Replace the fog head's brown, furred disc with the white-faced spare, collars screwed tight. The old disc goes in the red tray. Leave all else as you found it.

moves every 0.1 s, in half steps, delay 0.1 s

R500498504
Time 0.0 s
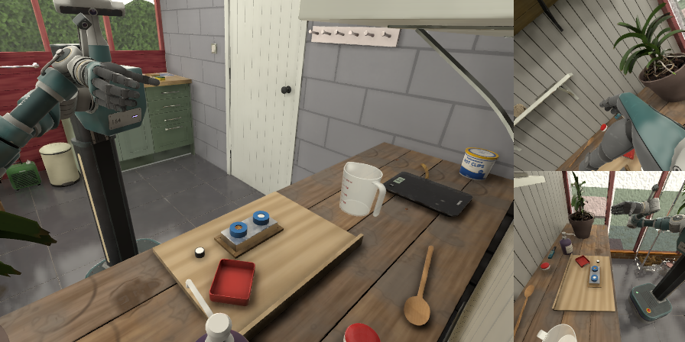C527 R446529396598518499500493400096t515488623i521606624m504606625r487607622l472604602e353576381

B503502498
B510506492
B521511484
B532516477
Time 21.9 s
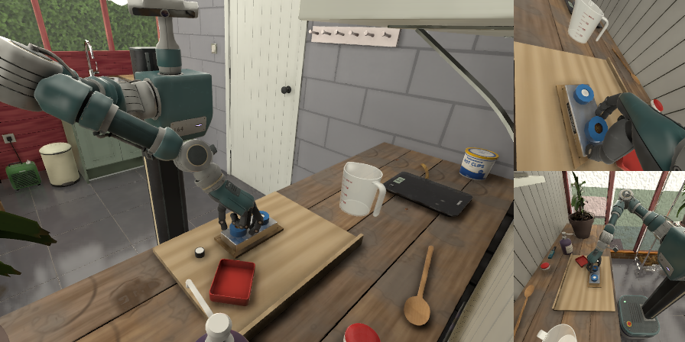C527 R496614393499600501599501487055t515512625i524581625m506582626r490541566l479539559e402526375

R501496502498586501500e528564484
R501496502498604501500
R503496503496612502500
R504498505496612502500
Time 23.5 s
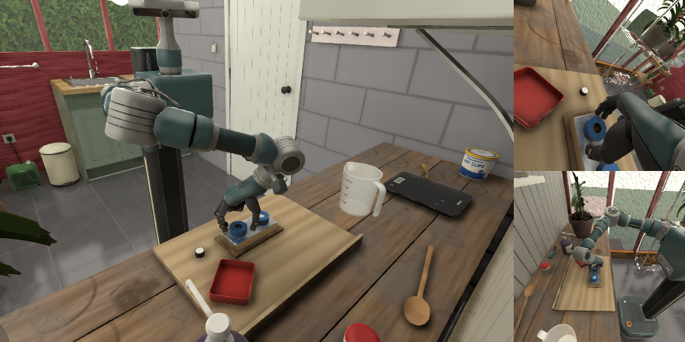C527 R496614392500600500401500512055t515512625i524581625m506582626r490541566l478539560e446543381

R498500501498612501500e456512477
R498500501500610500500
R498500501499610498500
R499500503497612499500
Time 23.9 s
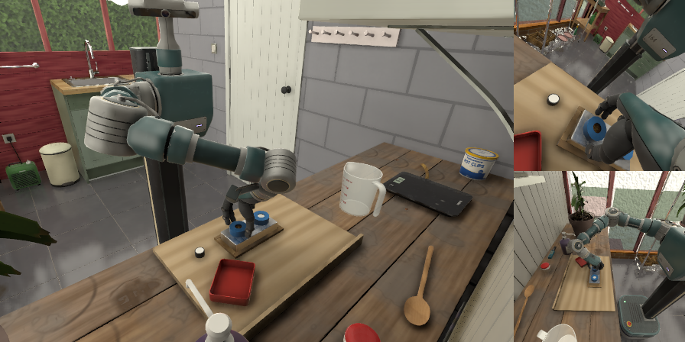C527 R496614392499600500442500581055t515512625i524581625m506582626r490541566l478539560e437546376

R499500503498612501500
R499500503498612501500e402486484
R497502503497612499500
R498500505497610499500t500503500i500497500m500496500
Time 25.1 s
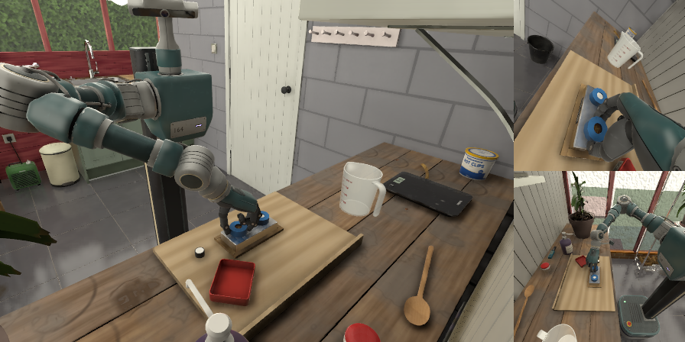C527 R496614392500600501589500546041t515517625i524573626m506574626r490541566l478539560e402533373

R499500503500406500500t502527493i498488497m500488496
R501500502502394499500i498487497m500488496r500500497l501500497
R502498504502388499500t501526494i498485497m500486496r500500497l501500497
R502498504502388499500
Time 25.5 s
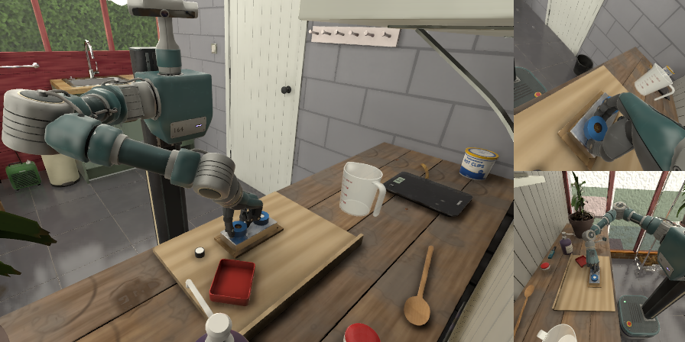C527 R496614392499600500545500589038t516520624i524573625m506573625r490540563l479539557e411544371

R502498504500388500500t501525493r500500497l500500498
R501498502500388500500r500501497l500500498e597502525
R501498502500386500500
R501498502500386500500
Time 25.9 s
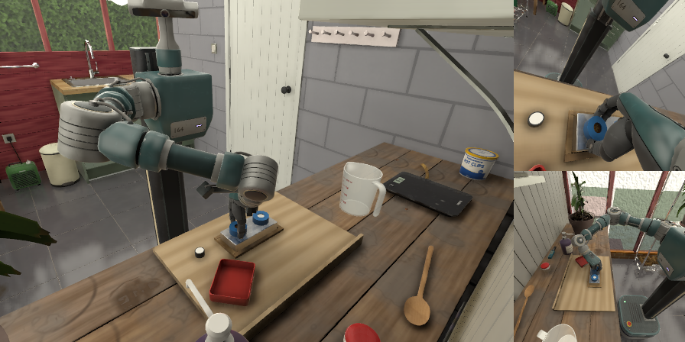C527 R496614392500600500465500594037t516520624i524573626m506573626r490540559l479539554e431547374

R501498502499388498500t500525493r500501498l500501499e566486529
R501498502497388499500e556464531
R501498502497388499500e545456529
R501498502498388501500r499501499l500501499e534446529
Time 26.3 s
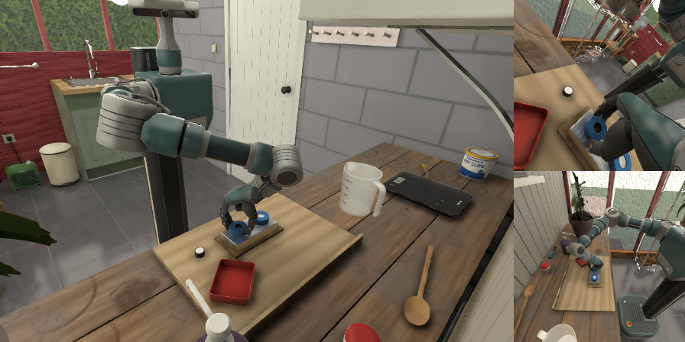C527 R496614392501600501407500537037t516520624i524573626m506573626r490542557l479540552e445543380

R499498503498386501500
R499498503499386498500e501454513
R500498500499386498500
R500498500499386498500t499525493m500486495r500501499l500501499
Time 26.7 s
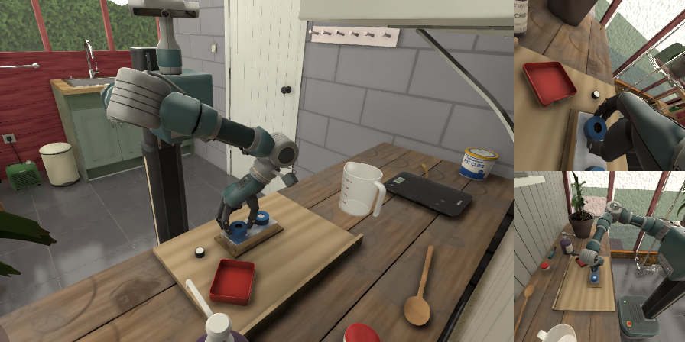C527 R496614393500600501410500457037t516520624i524573626m506573626r490542556l478541551e448533384

R501498502500388500500e456480483
R501498502500388500500
R499498503502388499500
R499498503502388499500
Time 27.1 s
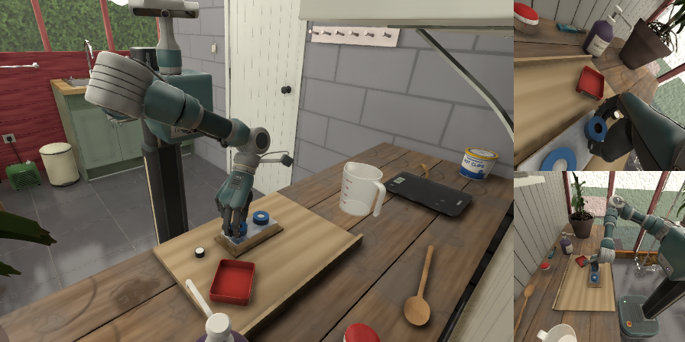C527 R496614392500600500472500404037t514520624i524573626m506573626r490543556l478542551e440528382

R499500503502390499500
R499500503502390499500t502526494e390514470
R499500503502388499500
R499500503502388499500
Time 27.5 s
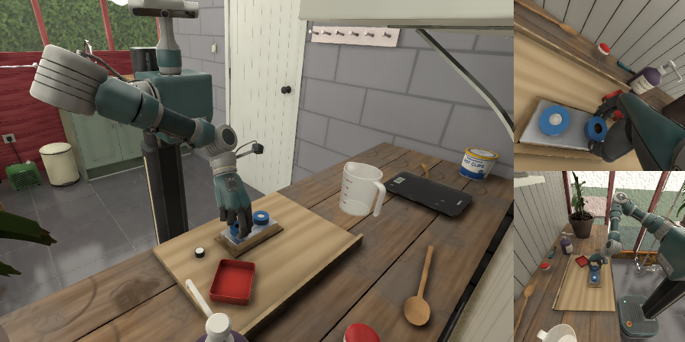C527 R496614392500600501552501414038t514520624i524572626m506572625r490543556l478542551e420527376

R499500503501400497500t501513497i499493498m500493498
R499500503502420499500t499500500i500499500m500500501
R499502503502434499500t500499500i500501500m500501500e486468512
R499502503502442499500t499499500i500501500m500501500
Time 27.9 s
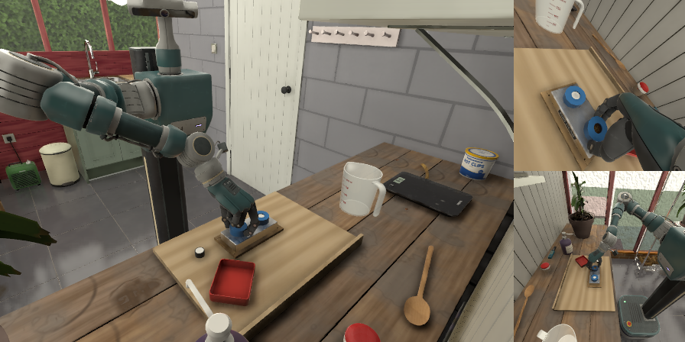C527 R496614392500600500596500471039t514519624i524573625m506573626r490543556l478542551e403527375

R500500500500462500500t499499500i500502500m500502500e516456517
R500498500500486500500t499497500i500502500m500502500
Rt500493500i500508500m500508500r500498504l501499503
Rt501495500i500506500m500507500r500499504l500499503
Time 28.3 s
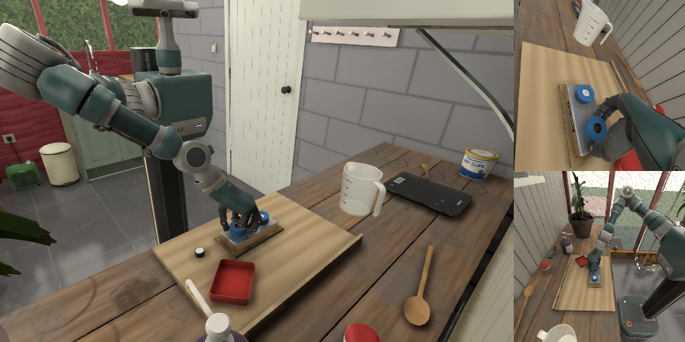C527 R496614392500600500600500499044t514517625i524576626m506575626r490543556l478542551e405519378

Rr500498507l501498506
R502500504500504500500r500500504l500499503
R500500506500524500500t501500500r500500503e483536485
R500500506498548501500m500499500r500500502l500500502e474570474
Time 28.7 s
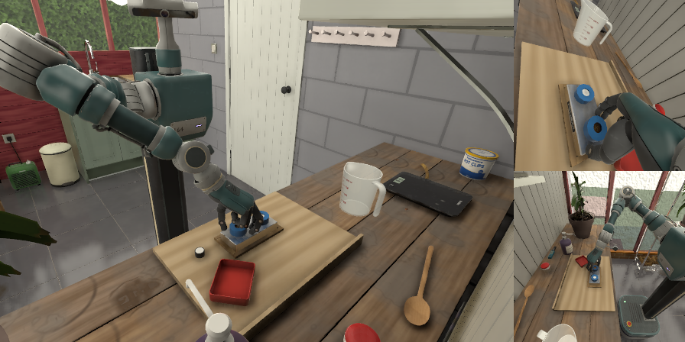C527 R496614392500600501600500498055t514512625i524582626m506582626r490541562l478540556e405519378

R501498502498564501500r500500502e482582473
R500496500498580501500r500500502e508580477
R501496502498598501500l501500502
R502496504497610499500r500499501
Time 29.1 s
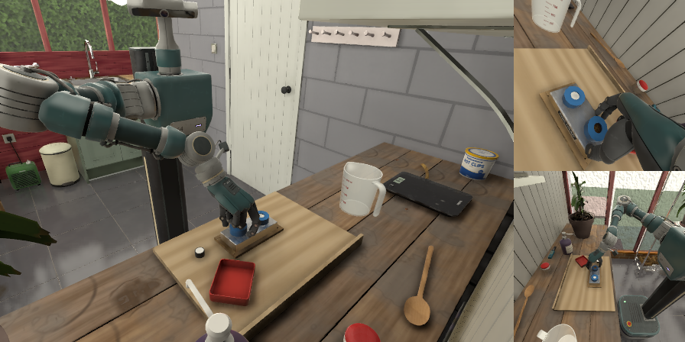C527 R495614392499600501589501454054t515512624i524582626m506581626r490541564l478540558e403535372

R504498505498612501500r500499501
R502500504498612501500e611500517
R499500503497612503500e608494525
R499498503497612503500
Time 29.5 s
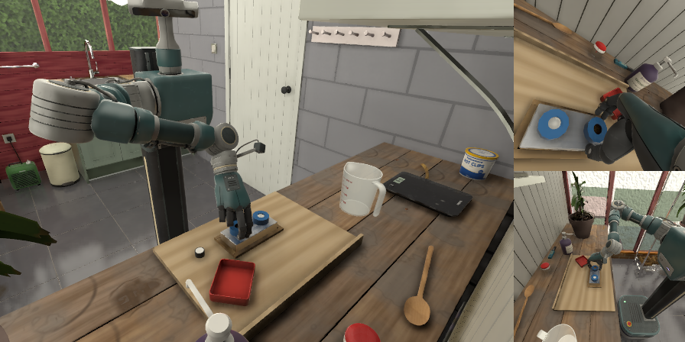C527 R496614392501600501528501404054t515512624i524582626m506581626r490540566l479539559e423538373

R500498504499612503500e587488533
R502500504499612503500e579470539
R502498504499612503500e566468540
R501498502499612503500e546492527
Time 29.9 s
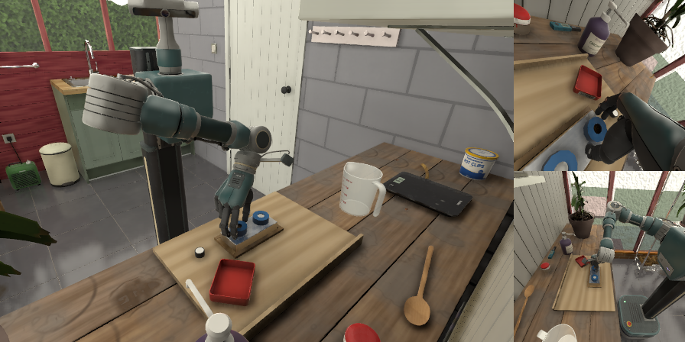C527 R496614392501600500448501415054t515512624i524582626m506581626r490540566l479539559e441535380

R501496502498612501500
R501500502498612501500
R500500500500612500500
R501500502500610500500e484522487
